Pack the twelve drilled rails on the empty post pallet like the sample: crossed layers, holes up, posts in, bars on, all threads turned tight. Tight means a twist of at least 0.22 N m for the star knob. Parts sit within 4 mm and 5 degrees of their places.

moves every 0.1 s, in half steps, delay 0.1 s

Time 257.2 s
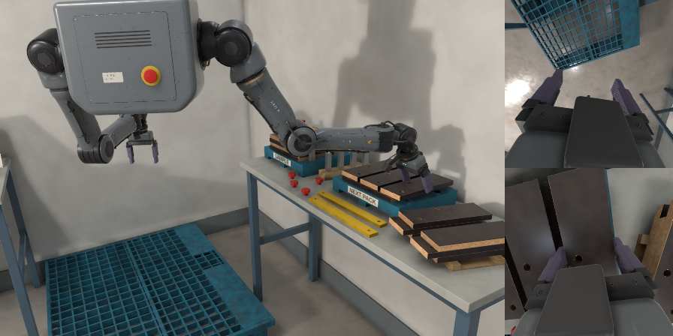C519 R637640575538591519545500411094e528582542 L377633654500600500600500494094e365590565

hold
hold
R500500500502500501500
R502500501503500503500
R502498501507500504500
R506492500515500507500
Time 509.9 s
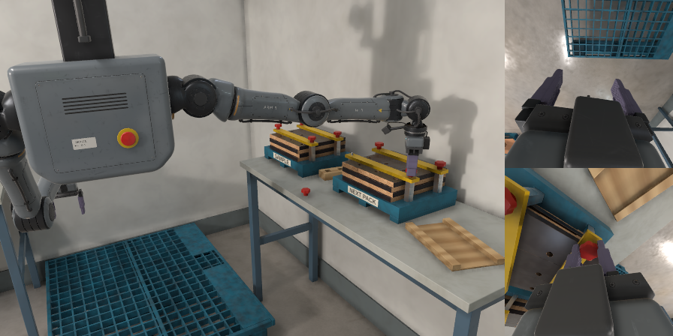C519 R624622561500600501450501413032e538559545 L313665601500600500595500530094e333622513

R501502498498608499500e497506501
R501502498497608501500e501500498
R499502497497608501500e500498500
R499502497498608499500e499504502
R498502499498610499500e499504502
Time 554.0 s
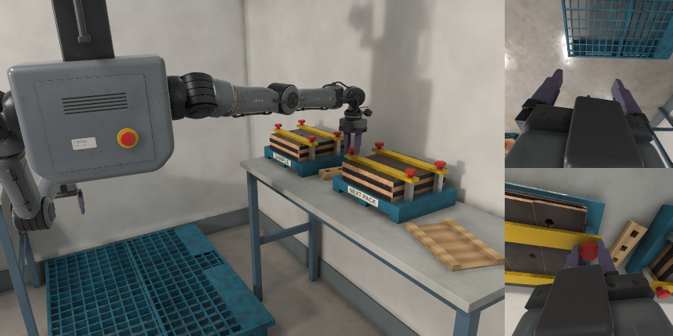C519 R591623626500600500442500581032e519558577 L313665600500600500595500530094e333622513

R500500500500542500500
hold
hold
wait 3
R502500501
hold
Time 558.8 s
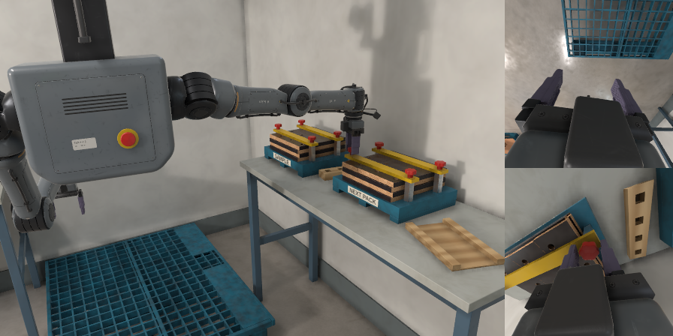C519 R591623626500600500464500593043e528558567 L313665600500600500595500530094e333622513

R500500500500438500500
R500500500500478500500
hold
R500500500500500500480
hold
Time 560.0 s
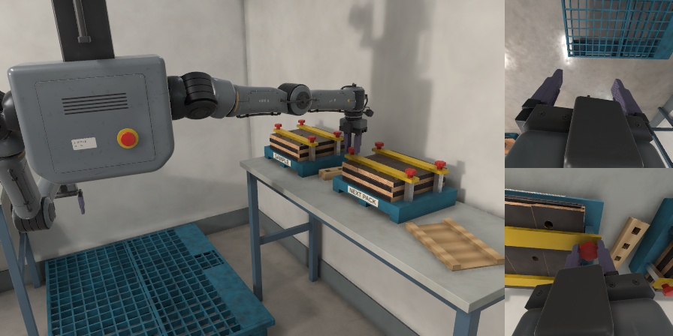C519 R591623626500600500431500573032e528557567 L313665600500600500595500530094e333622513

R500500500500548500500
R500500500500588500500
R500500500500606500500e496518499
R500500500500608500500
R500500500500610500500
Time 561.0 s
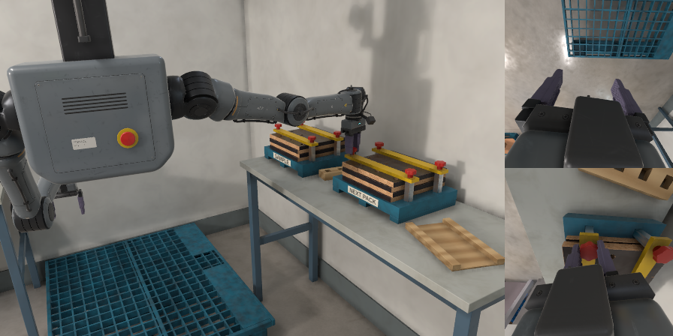C519 R591623626499600500587501549032e525567567 L313665600500600500595500530094e333622513

R500500500499610497500
R502500501500610500500
R502500501500608500500
R500500500498608499500
R500500500499608497500
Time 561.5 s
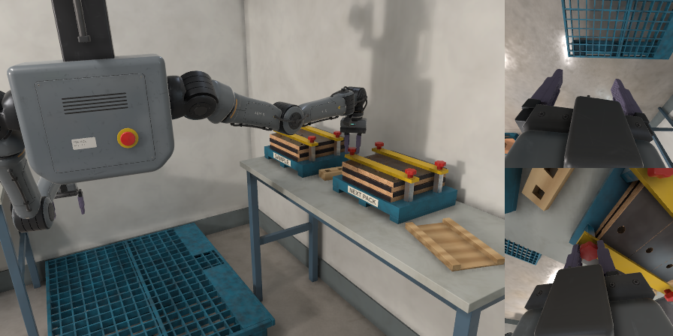C519 R591623626499600500586501449032e521573569 L313665600500600500595500530094e333622513

R500500500498608499500
R502500501498608499500
R500500500498608499500
R501500498500608500500
R501500498500608500500
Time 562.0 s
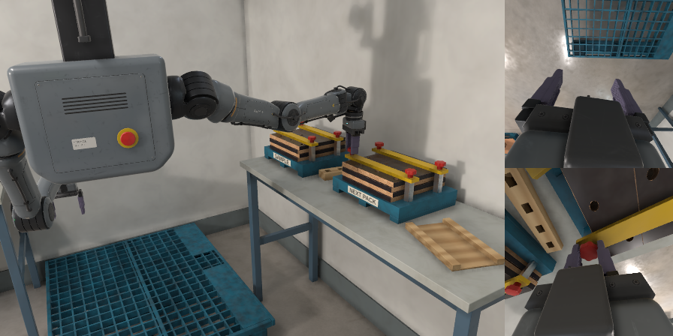C519 R591623626500600501499501400032e519570572 L313665600500600500595500530094e333622513

R500500500498610499500
R500500500498610499500
R500500500500608500500
R501500498500608500500
R500500500500608500500
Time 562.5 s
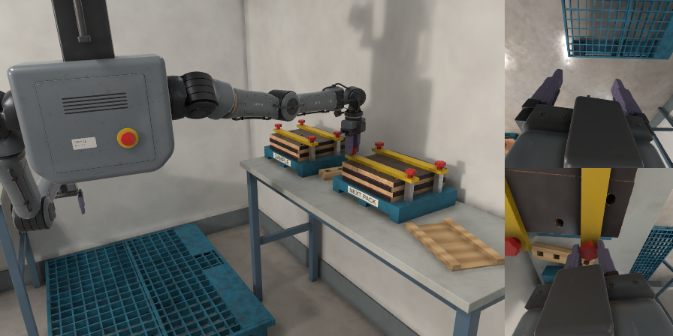C519 R591623626500600500413500451032e519561576 L313665600500600500595500530094e333622513

R500500500500608500500e501484504
R500500500500608500500e502496501
R500500500500610500500
R500500500500610500500e500500500
R500500500500608500500
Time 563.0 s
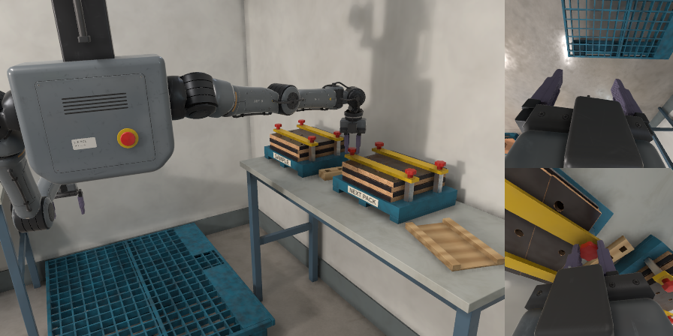C519 R591623626500600500414500550032e519559577 L313665600500600500595500530094e333622513

R500500500500610500500e500500500
R500500500500602500500
R500500500500562500500e503500499
R500500500500522500500
hold
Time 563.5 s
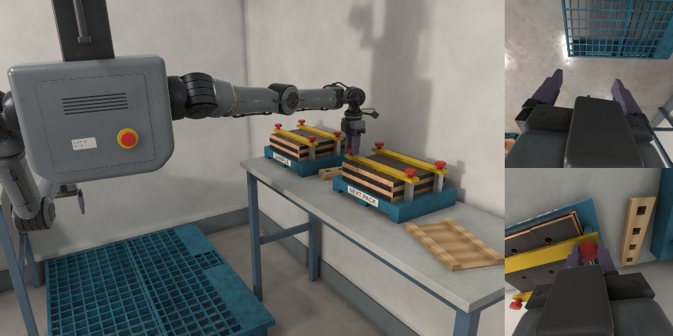C519 R591623626500600500466500594032e520559577 L313665600500600500595500530094e333622513

hold
R500500500500500500511
hold
hold
hold
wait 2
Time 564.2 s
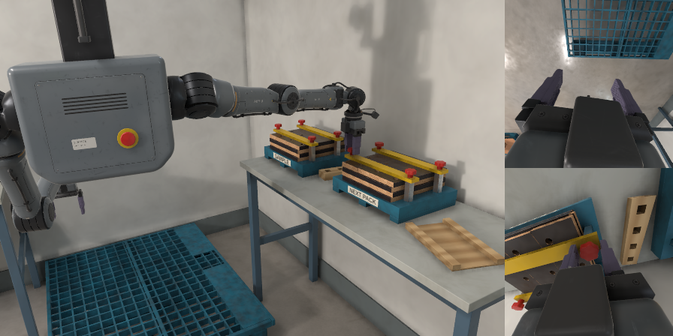C519 R591623626500600500467500594043e520559577 L313665600500600500595500530094e333622513

R500500500500474500500
R500500500500430500500
R500500500500400500500
R500500500500392500500e499532491
R500500500500392500500
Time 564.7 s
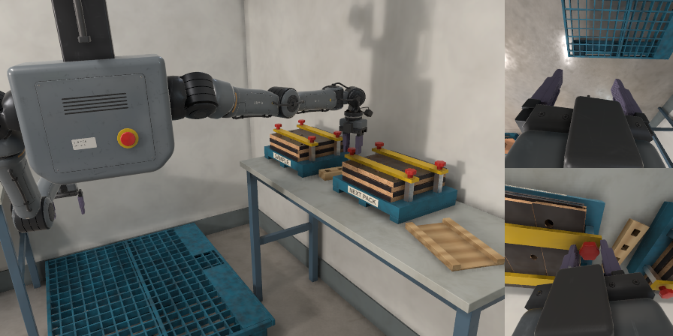C519 R591623626501600500416501554043e519563576 L313665600500600500595500530094e333622513

R500502500499390502500
R500502500499390502500
R500500500502392501500
R498500499502392501500
R500500500500390500500
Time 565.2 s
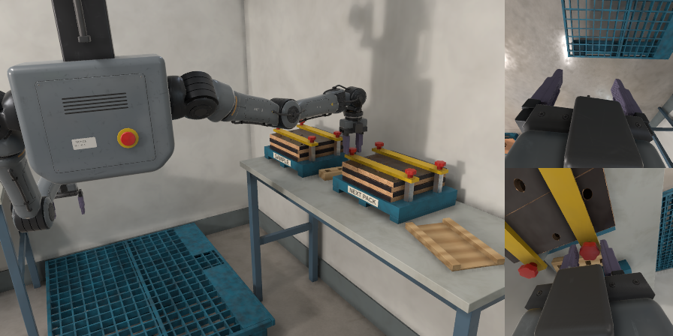C519 R591623626500600500411500454043e519571572 L313665600500600500595500530094e333622513

R502500501500392500500
R502500501500392500500
R500500500500392500500
R498500499499392502500
R500500500501392503500
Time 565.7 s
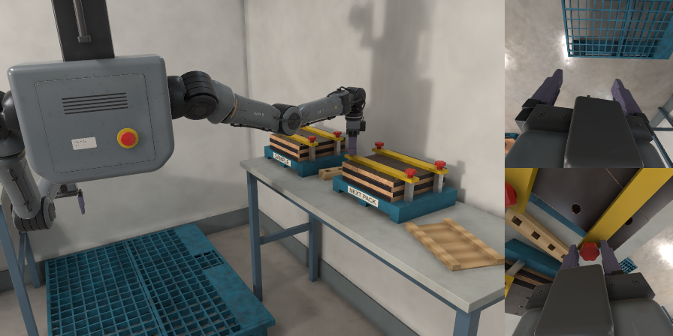C519 R591623626500600499496499400043e521573569 L313665600500600500595500530094e333622513

R503498499502392501500e516484491
R501500498500392500500
R500500500500392500500
R499500502500392500500
R500500500499392502500
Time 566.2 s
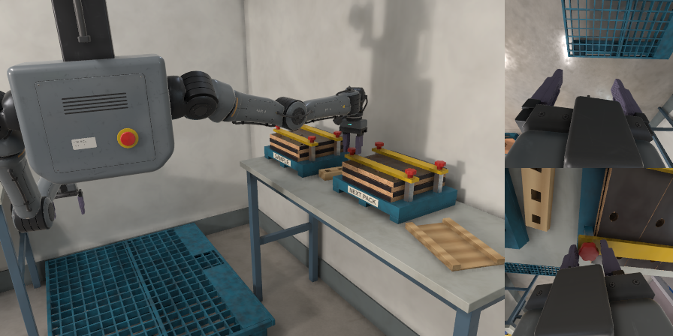C519 R591623626501600500585499447043e525567567 L313665600500600500595500530094e333622513

R498500499499392502500
R500498500502392501500
R500500500502390501500
R500500500500390500500
R500500500500392500500
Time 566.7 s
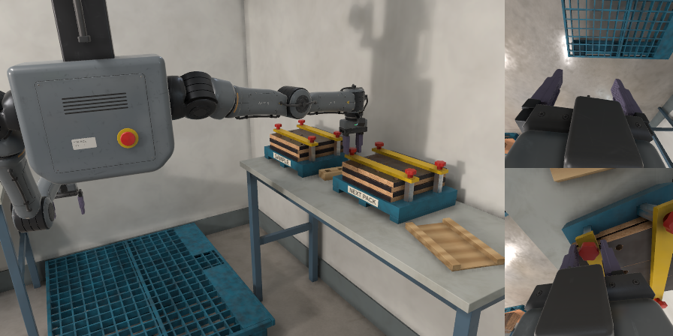C519 R591623626500600500588500547043e527559567 L313665600500600500595500530094e333622513

R500500500500392500500e500502500
R500500500500392500500
R500500500500390500500
R502498501500390500500e500500500
R502500501500392500500e498510499
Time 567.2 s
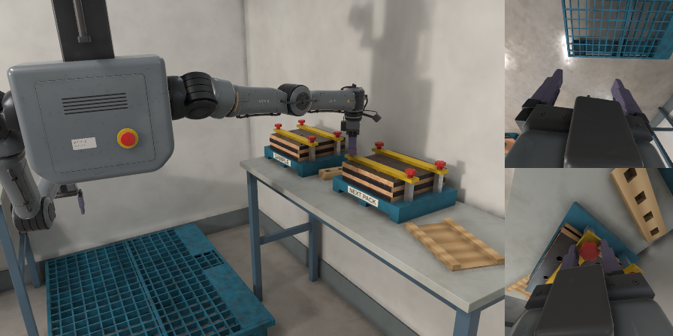C519 R591623626500600500504500600043e528558567 L313665600500600500595500530094e333622513

R500502500500392500500
R500500500500390500500
R500498500500416500500
R500500500500460500500
R500500500
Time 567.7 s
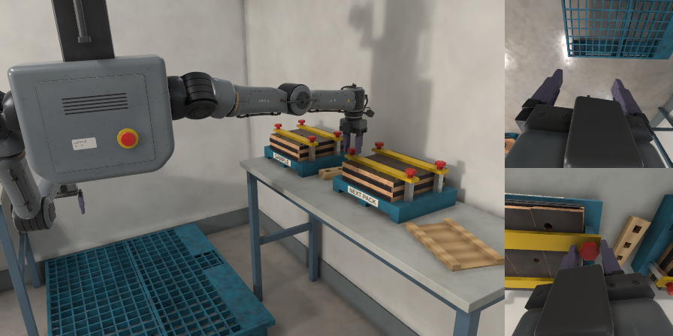C519 R591623626500600500431500572043e528557567 L313665600500600500595500530094e333622513

hold
R500500500500500500480
hold
hold
hold
hold
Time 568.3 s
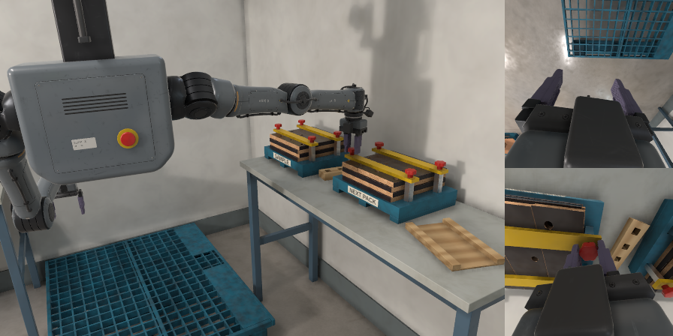C519 R591623626500600500431500572032e528557567 L313665600500600500595500530094e333622513

hold
R500500500500524500490
R500500500500566500500
R500500500500594500500
R500500500500604500500e497518497
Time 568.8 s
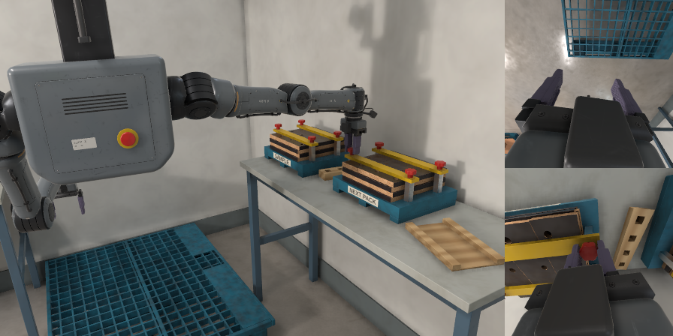C519 R591623626500600500467500594032e528558567 L313665600500600500595500530094e333622513

R502500501500604500500
R502500501500604500500
R500500500501604498500
R500500500501604498500
R502500501500604500500
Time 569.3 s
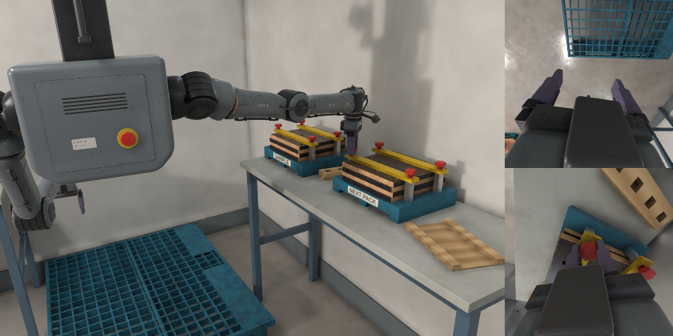C519 R590623626500600500561500579032e526564567 L313665600500600500595500530094e333622513

R502500501498604499500
R502500501498604499500
R502500501500604500500
R500500500499604497500
R500500500499602497500
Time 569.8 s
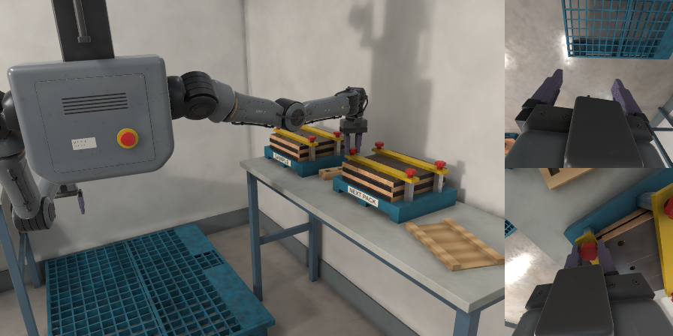C519 R591623626499600500600501491032e522571568 L313665600500600500595500530094e333622513

R500500500498602499500
R503500499500604500500
R501500498498604499500
R500500500498602499500
R500500500498602499500
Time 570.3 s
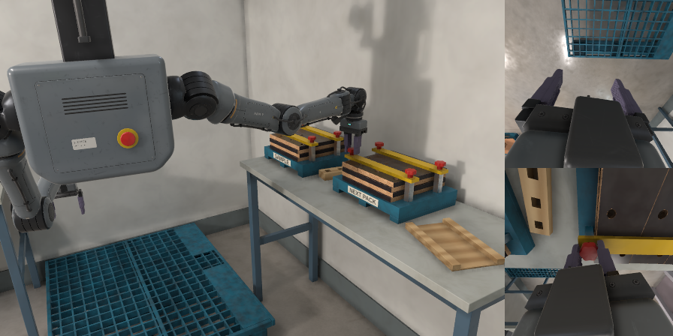C519 R591623626500600500547501412032e520573570 L313665600500600500595500530094e333622513

R500500500498602499500
R501500498500602500500
R501500498500604500500
R500500500498604499500
R500500500498602499500
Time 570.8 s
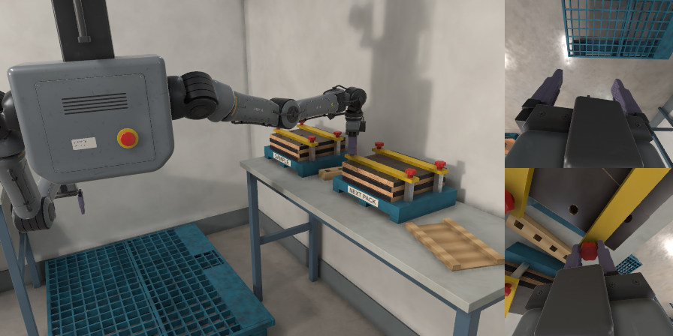C519 R591623626500600500451500413032e519567574 L313665600500600500595500530094e333622513

R500500500500602500500
R500500500500604500500
R500500500500604500500
R500500500500602500500
R500500500500604500500e502494501
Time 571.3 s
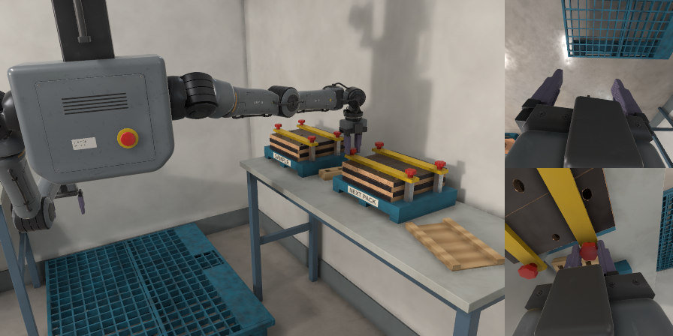C519 R591623626500600500400500492032e520559577 L313665600500600500595500530094e333622513

R500500500500604500500
R500500500500604500500e501506498
R500500500500604500500
R500500500502582501500
R500500500502542501500
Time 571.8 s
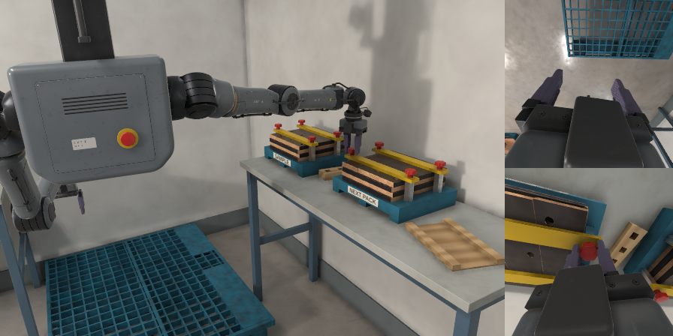C519 R591623626500600500432500574033e520558577 L313665600500600500595500530094e333622513

hold
hold
R500500500500504500516
hold
hold
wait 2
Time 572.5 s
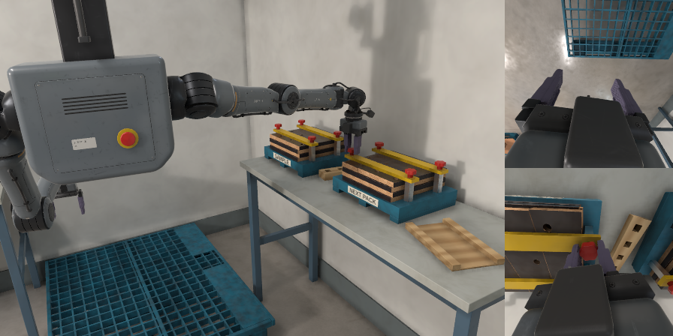C519 R591623626500600500436500577035e520558577 L313665600500600500595500530094e333622513

hold
R500500500500494500500
R500500500500454500500
R500500500500412500500
R500500500500394500500e496528494
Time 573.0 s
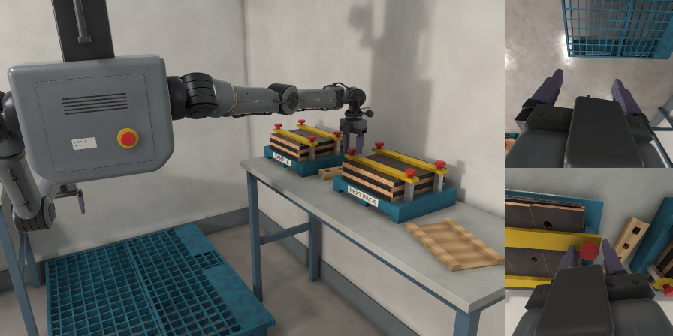C519 R591623626500600500420500560049e520559576 L313665600500600500595500530094e333622513

R498502499500392500500
R498502499500392500500
R500500500500398500500
R502492501500436500500
R500484500500478500540
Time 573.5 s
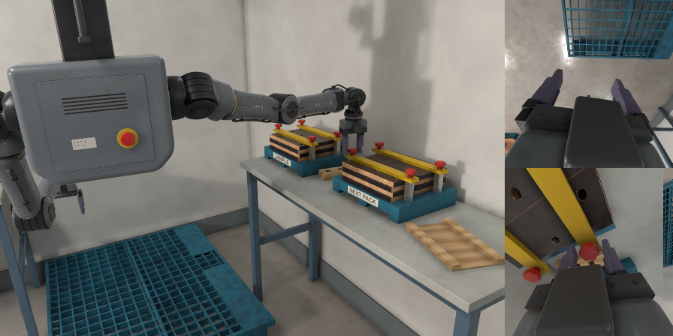C519 R591623626500600500405500468049e519567574 L313665600500600500595500530094e333622513

R498472499501496498540
R497464497502496494540
R493464496504490489540
R487468494505484485539
R482474492504480480500
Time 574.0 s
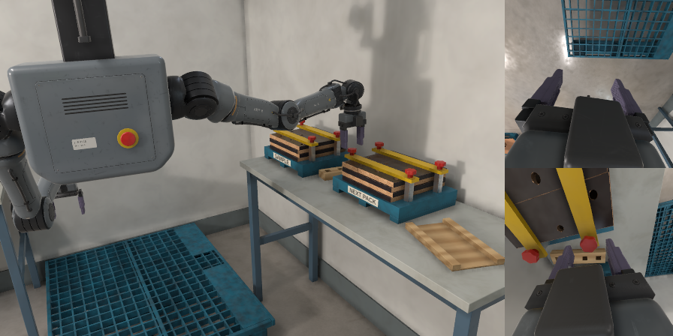C519 R590615626507600503409507458077e518576570 L313665600500600500595500530094e333622513

R480480489506478477500
R479484489506478475500
R479484489507478473500
R480482489507478473500
R480482489506480475500
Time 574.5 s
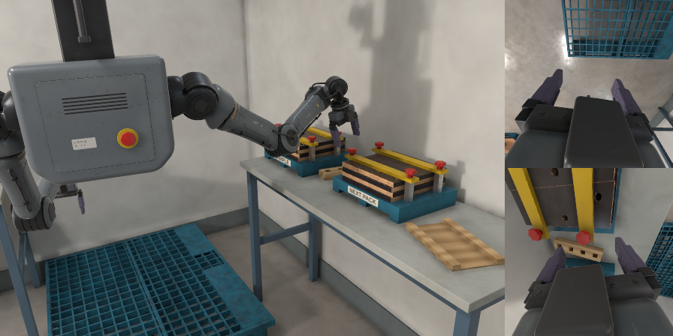C519 R584609623529595513425531442094e516593557 L313665600500600500595500530094e333622513

R482482492506482477500
R485484493505486479500
R489490494503490486500
R493496496501494492500
R498496499
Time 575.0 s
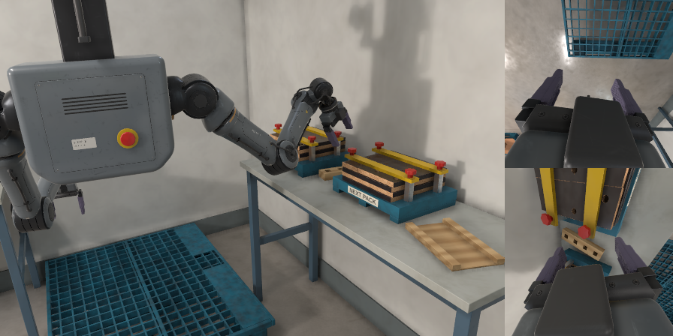C519 R580605620544587522441546434094e515600548 L313665600500600500595500530094e333622513

hold
hold
hold
hold
hold
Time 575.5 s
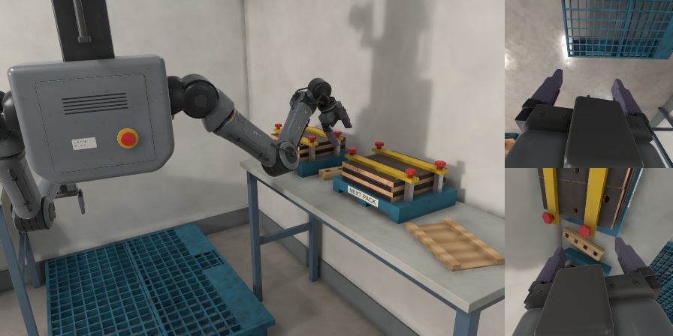C519 R580605620545587522441547434094e515600548 L313665600500600500595500530094e333622513

hold
hold
hold
hold
hold
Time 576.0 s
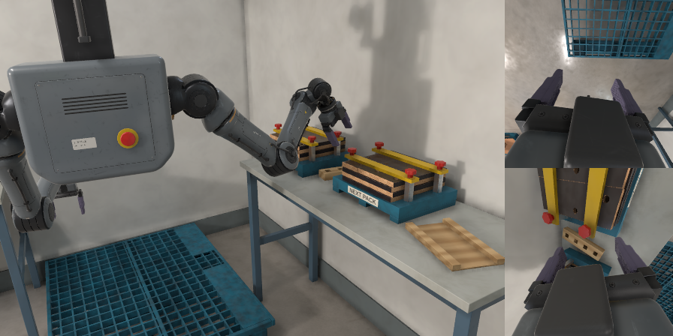C519 R580605620544587522441547434094e515600548 L313665600500600500595500530094e333622513

done
